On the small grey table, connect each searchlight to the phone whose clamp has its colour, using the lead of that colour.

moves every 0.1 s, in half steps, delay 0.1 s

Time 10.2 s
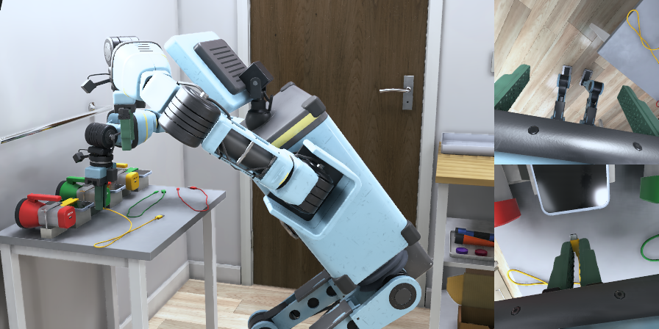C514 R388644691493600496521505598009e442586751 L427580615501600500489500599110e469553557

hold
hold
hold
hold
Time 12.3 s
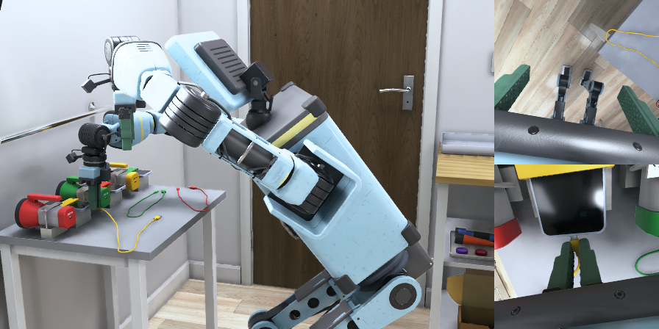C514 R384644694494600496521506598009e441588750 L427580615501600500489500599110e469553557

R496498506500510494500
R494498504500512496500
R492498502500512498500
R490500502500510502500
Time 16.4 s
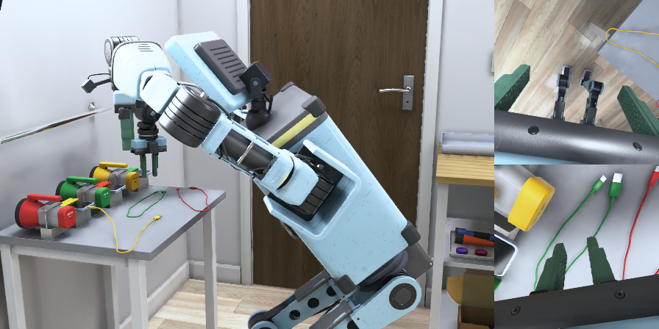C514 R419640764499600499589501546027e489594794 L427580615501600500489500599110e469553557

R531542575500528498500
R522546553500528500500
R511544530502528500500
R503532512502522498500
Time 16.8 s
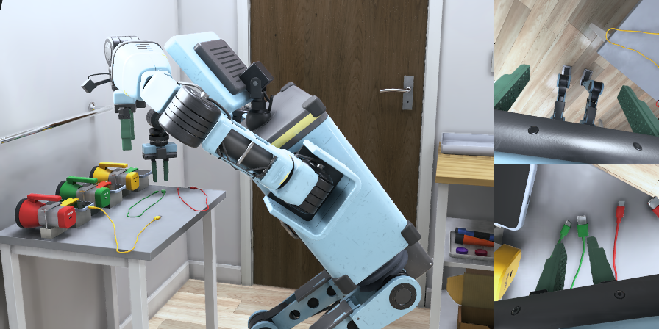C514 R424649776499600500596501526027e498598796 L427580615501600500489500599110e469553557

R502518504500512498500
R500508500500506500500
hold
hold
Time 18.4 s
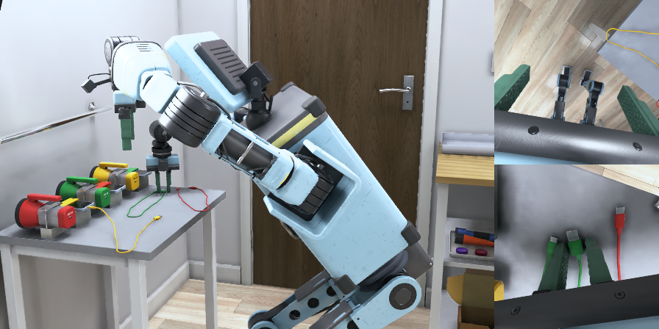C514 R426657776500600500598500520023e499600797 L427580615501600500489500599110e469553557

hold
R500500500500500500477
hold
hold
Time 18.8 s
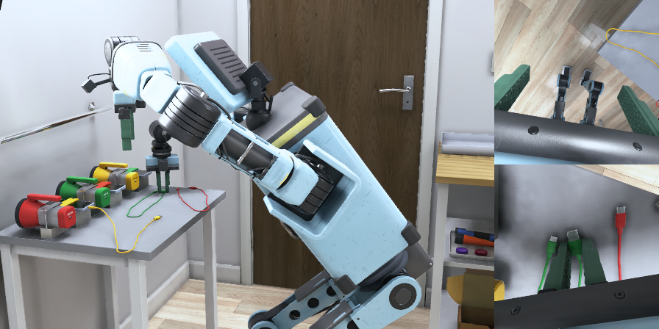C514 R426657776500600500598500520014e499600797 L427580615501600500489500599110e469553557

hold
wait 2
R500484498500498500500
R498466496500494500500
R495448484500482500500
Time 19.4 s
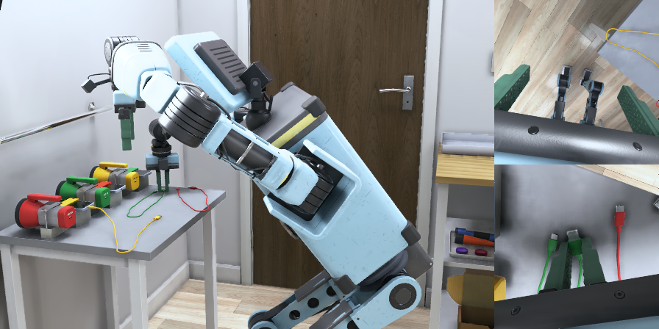C514 R425654776500600500597500522014e499599797 L427580615501600500489500599110e469553557

R491436470502470500500
R482436449504466500500
R475444431502464500500
R472458419502462500500e443470479 Le500500500
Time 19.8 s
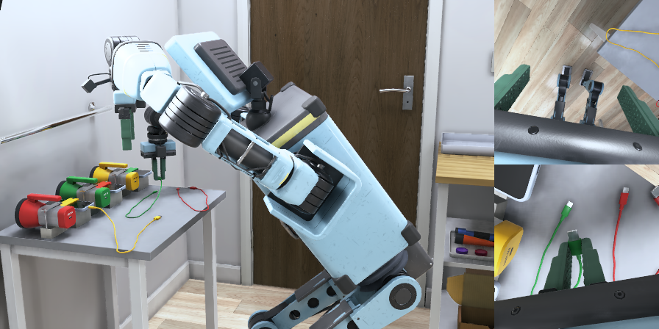C514 R422642767500600502591500542014e494597796 L427580615501600500489500599110e469553557

R470470413502462502500e441466475
R468480411502464502500
R466490408500464502500
R466496408500462500500
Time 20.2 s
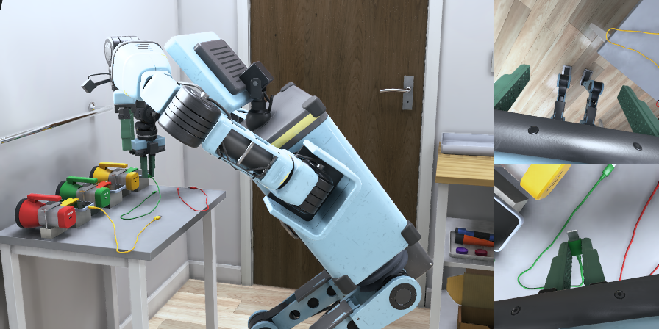C514 R415636749498600503576500565014e481591790 L427580615501600500489500599110e469553557

R464500408500462502500
R462504408502462502500e432482451
R460508412502464502500e438480449
R456514416500464502500
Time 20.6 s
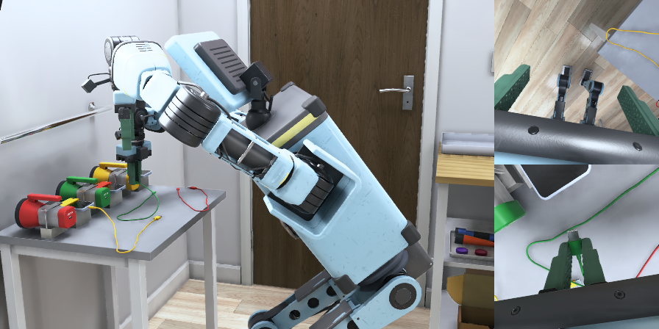C514 R406637727496600503551499586014e463585778 L427580615501600500489500599110e469553557

R451520424500464502500
R456526448500464502500
R465530474500466502500
R476524493500476504500
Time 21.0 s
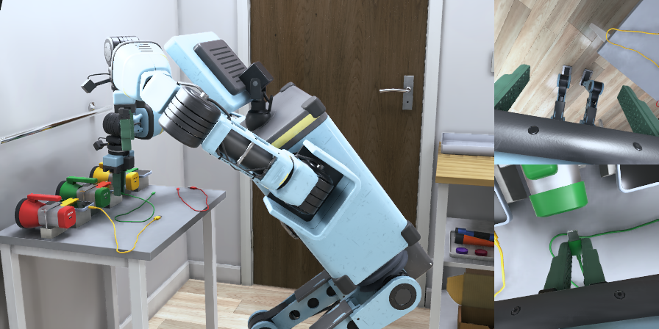C514 R397642715494600502527499596014e453586768 L427580615501600500489500599110e469553557

R488516501500488502500
hold
R498502502500498500500
R500500500
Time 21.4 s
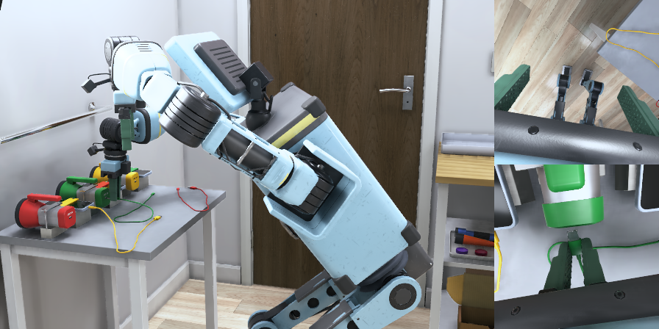C514 R395644715493600502521500598014e453587768 L427580615501600500489500599110e469553557

hold
hold
hold
hold
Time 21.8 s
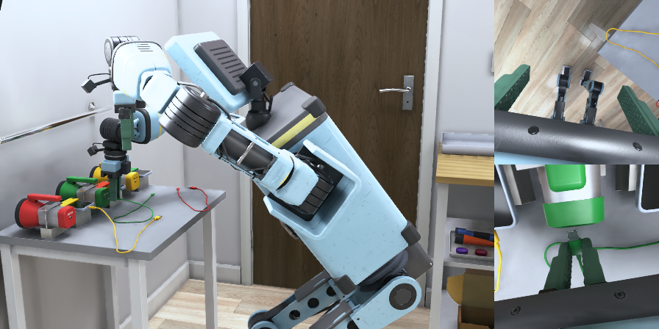C514 R395644715493600502521500598014e453587768 L427580615501600500489500599110e469553557

hold
hold
hold
hold
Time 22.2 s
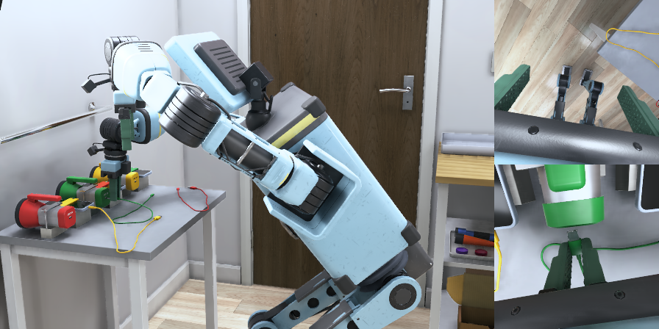C514 R395644715493600502521500598014e453587768 L427580615501600500489500599110e469553557

hold
hold
hold
hold
R496500504
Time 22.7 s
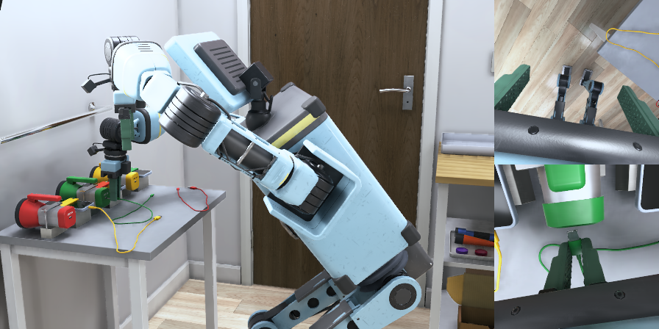C514 R395644715493600502521500598014e453587768 L427580615501600500489500599110e469553557

R490500506
R490500508
R492500506
R494500504
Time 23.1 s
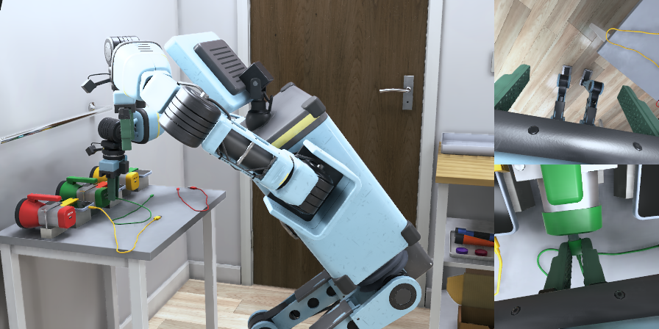C514 R394644717493600502521500598014e453588768 L427580615501600500489500599110e469553557

R494502502
hold
R496504502
R498506502
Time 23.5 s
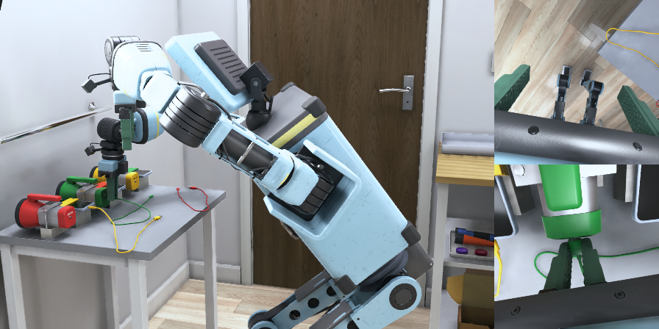C514 R393644717494600502521500598014e452588768 L427580615501600500489500599110e469553557

R498506504
R500502506498500498500
R500500508498500496500
R500500508500504494500
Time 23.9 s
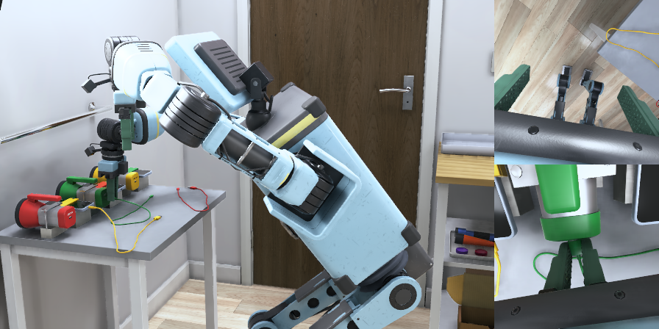C514 R393645718495600501520500598014e453588768 L427580615501600500489500599110e469553557

R500498508500508494500
R498498506500510494500
R496498504500512496500
R494498502500512498500
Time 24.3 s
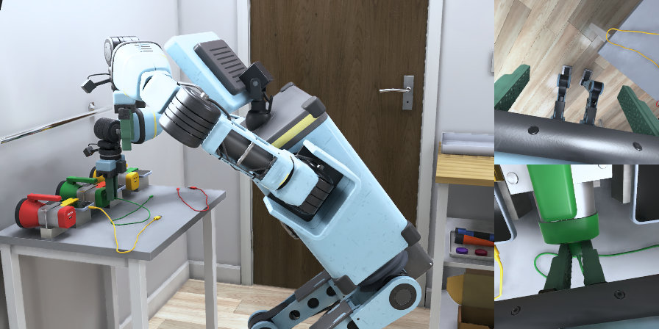C514 R392644717499600500526500597014e452588767 L427580615501600500489500599110e469553557

R492498500500510500500
hold
hold
hold
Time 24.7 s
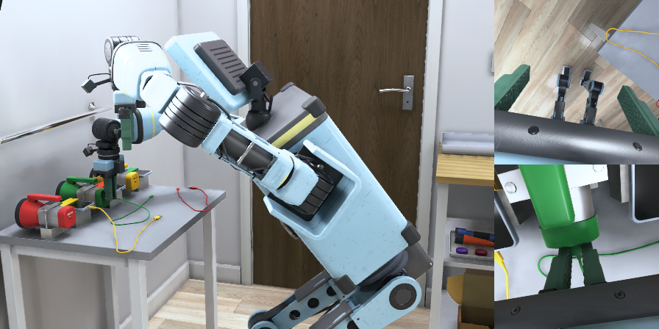C514 R392644717499600500530500595014e451588766 L427580615501600500489500599110e469553557

R492500502
R488500503
R484500505
R482500505
R484500505502502504500e498492496
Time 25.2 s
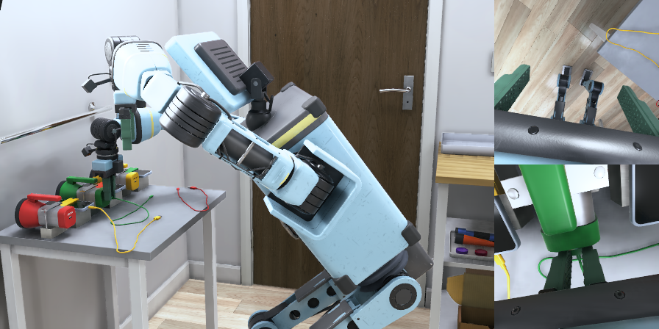C514 R390644718499600500530500595014e450588765 L428580615500600500489500599110e469553557

R480502507
R478502507
hold
R486500505500500504500
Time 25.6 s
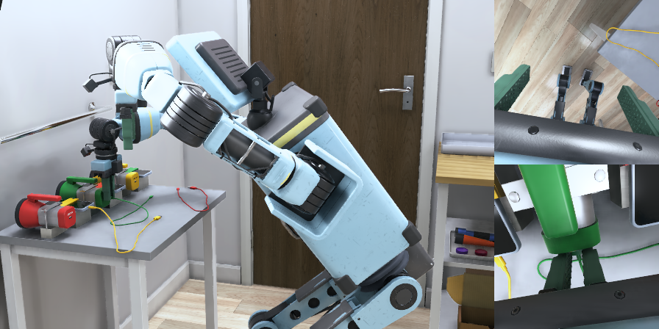C514 R390644718500600500531499595014e450588764 L428579615500600500489500599110e469553557

R496500502500500502500
R500500500
R502500500
hold
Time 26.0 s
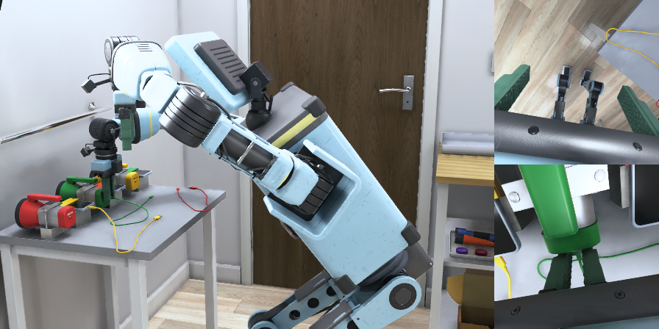C514 R390644718500600501531499595014e450588765 L427580615501600500489500599110e469553557

hold
hold
hold
R500500500500500500512
hold
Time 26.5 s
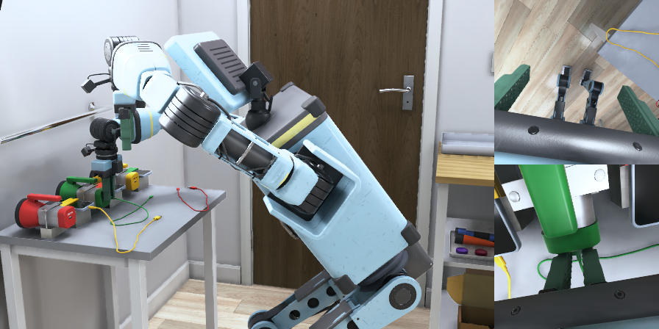C514 R390644718500600500531500595015e450588765 L427580615501600500489500599110e469553557

hold
R500498500
R506486502500502500500
R512474509500506500500
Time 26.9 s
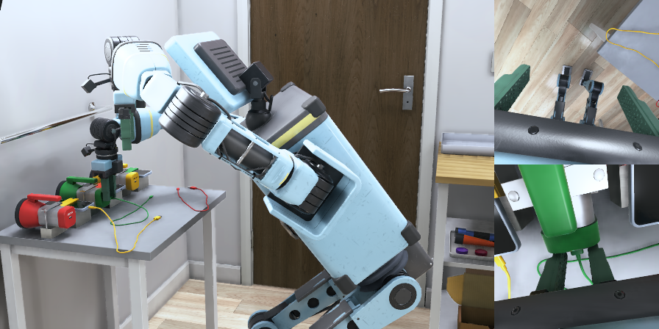C514 R391644718500600500531500595026e450588765 L427580615501600500489500599110e469553557

R521472519500518500500
R531478527500528500500
R532482535500534500500
R530488539500536500500
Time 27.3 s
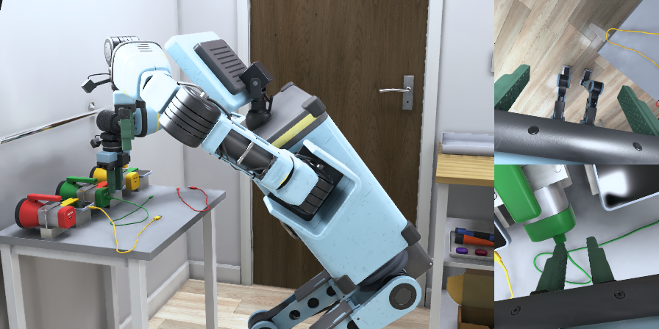C514 R397638723499600500548500588026e456586771 L427580615501600500489500599110e469553557

R530492543500538498500
R528494545500538500500
R526494547500538500500e537500532
R524496547500536500500e537498530
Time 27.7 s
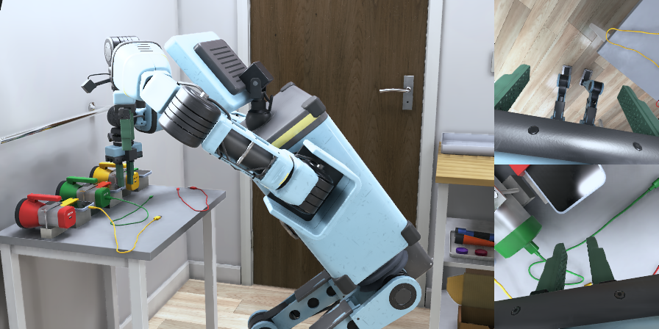C514 R403637733499600500571500571026e464586779 L427580615501600500489500599110e469553557

R524498547500536500500
R524500547500536500500
R522504549500536498500
R520504547500536500500
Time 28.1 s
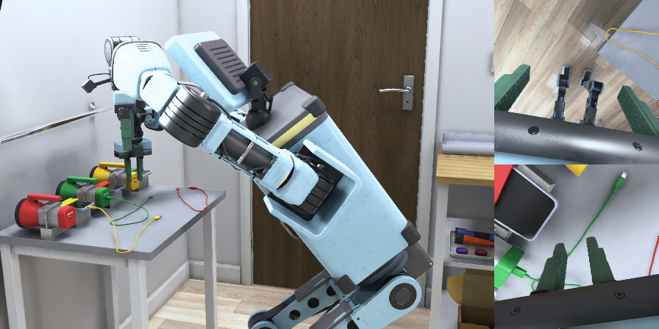C514 R408637743500600500587500549026e471588785 L427580615501600500489500599110e469553557

R520508547500538500500
R520510547500536500500
R518516545500536500500
R516522543500536500500
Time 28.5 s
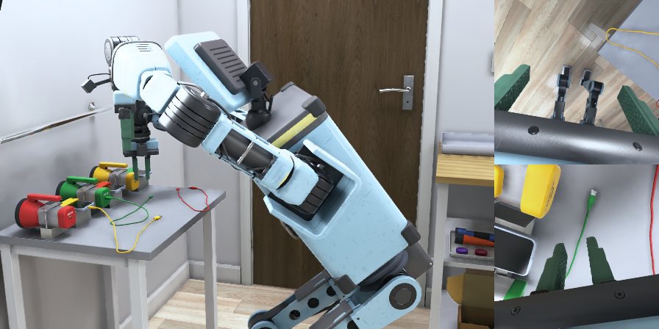C514 R412639753500600500597500523026e479591789 L427580615501600500489500599110e469553557

R514530539500536500500
R511536534500536500500
R507544524500536500500
R503544516500532500500
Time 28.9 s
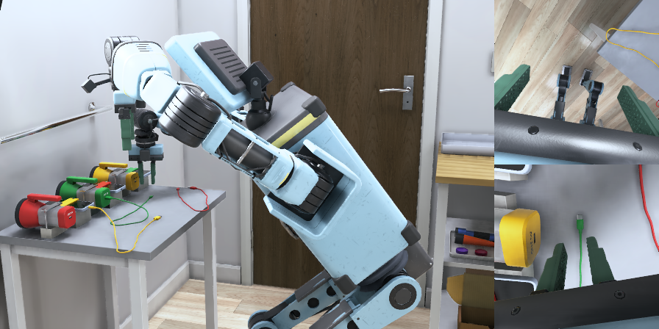C514 R415647760500600500600500496026e484594792 L427580615501600500489500599110e469553557

R502534508500524500500
R500520504500514500500
hold
hold
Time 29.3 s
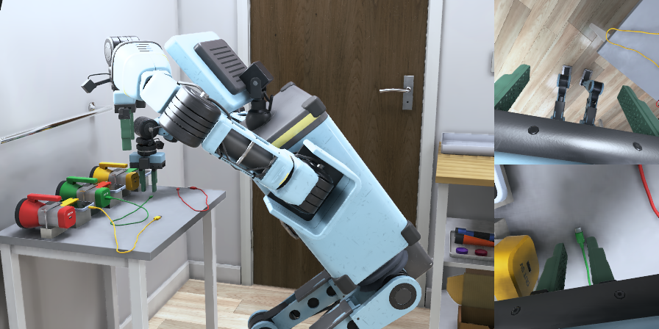C514 R415652762500600500599500484026e485596792 L427580615501600500489500599110e469553557

hold
R504512496500500500495
R508524494
R506526496
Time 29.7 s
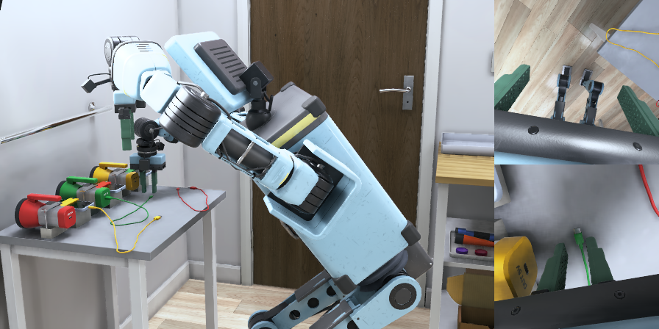C514 R416654761500600500599500484021e485596792 L427580615501600500489500599110e469553557

R502520500
R500512500
R500506500
hold
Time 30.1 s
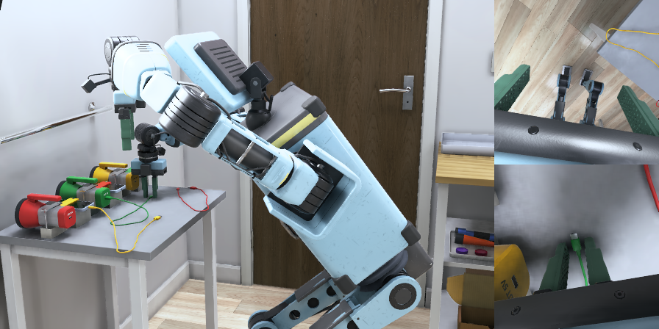C514 R416657761500600500599500484021e485597793 L427580615501600500489500599110e469553557

hold
R500500500500500500479
hold
hold
hold
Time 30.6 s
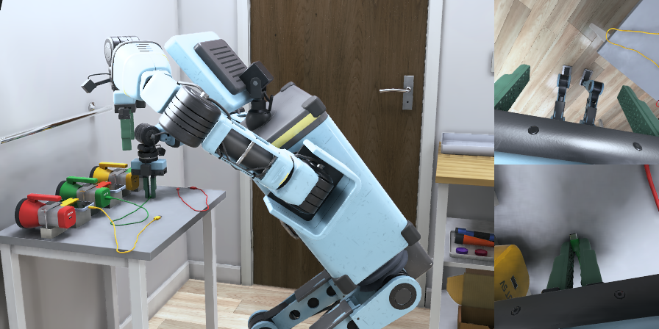C514 R416657761500600500599500484009e485597793 L427580615501600500489500599110e469553557

hold
hold
R500488500500498500500
R502476502500494500500
R502472504500482500500
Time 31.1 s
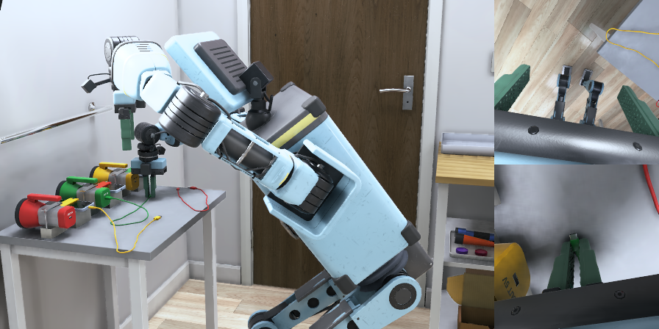C514 R416655761500600500599500486009e486596793 L427580615501600500489500599110e469553557

R502472504502472500500
R502472506502466500500
R502472508502464500500e506490502
R503474512502464500500
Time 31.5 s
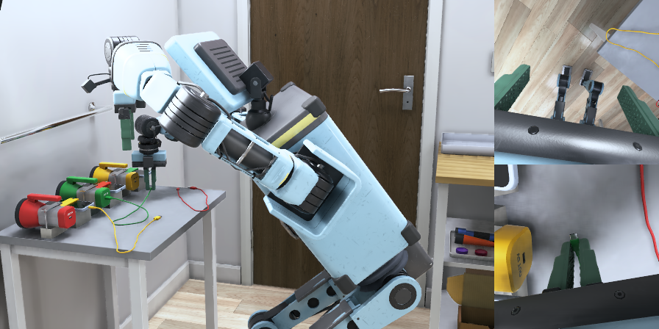C514 R417649762500600501600500510009e486595793 L427580615501600500489500599110e469553557

R505476514502466500500
R505480516502466500500
R505480518502464500500
R505482522502464500500
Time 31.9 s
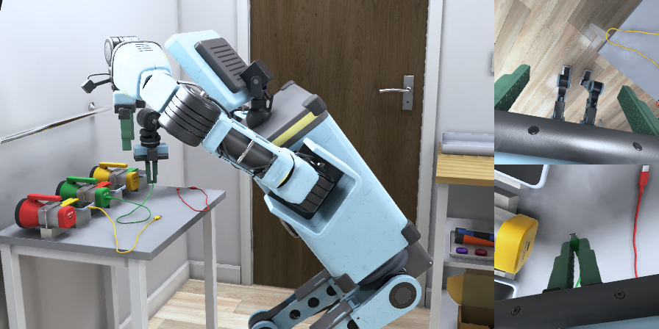C514 R418645765499600502595500532009e488595793 L427580615501600500489500599110e469552557

R505484524502466500500
R507488526502466500500
R507490524502466502500
R507492526502464502500
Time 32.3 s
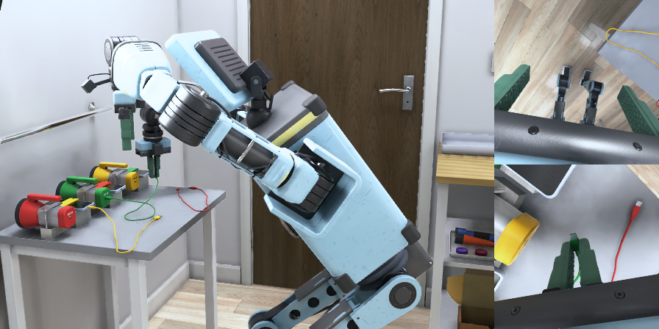C514 R419641771497600503581500559009e492595795 L427580615501600500489500599110e469552557

R507494528502464500500
R505498528502466500500
R505500526502466502500
R505500526500464502500
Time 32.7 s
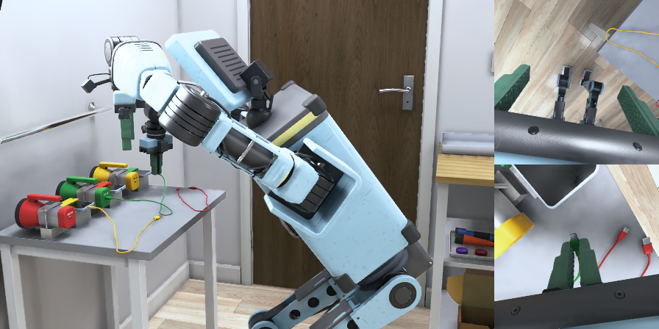C514 R420640777496600503563500578009e496596796 L427580615501600500489500599110e469552557

R503502528500464500500
R499504528502464500500
R495506526502464502500
R491508522500466502500
